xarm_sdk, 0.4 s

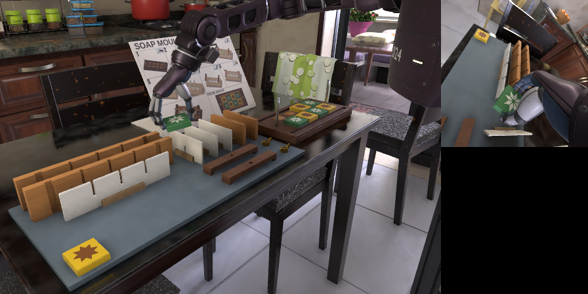R 480 -239 903, -16 -3 -99, 90 40 -16, 50, tips 13 8 105, 18 70 106, 4 70 105, -11 70 102, -23 67 92. Base. Camera 349 471 1166, 4 -91 -42, -100 -4 -1
arm.set_servo_cartesian([480.2, -238.5, 903.0, -170.8, -2.1, 113.4])
arm.set_gripper_position(526)
arm.move_thumb(13.2, 7.9, 104.8)
arm.move_index(17.7, 70.4, 105.5)
arm.move_middle(3.5, 70.3, 105.3)
arm.move_ring(-10.5, 69.7, 102.2)
arm.move_little(-23.4, 66.8, 91.5)
base.move(0.0, 0.0, 0.0)

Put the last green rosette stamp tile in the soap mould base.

arm.set_servo_cartesian([428.1, -330.8, 902.9, -169.9, -2.4, 100.3])
arm.set_gripper_position(373)
arm.move_thumb(13.1, 16.7, 104.5)
arm.move_index(17.7, 65.8, 105.4)
arm.move_middle(3.6, 68.9, 105.1)
arm.move_ring(-10.5, 68.4, 102.0)
base.move(0.1, 0.1, 0.0)
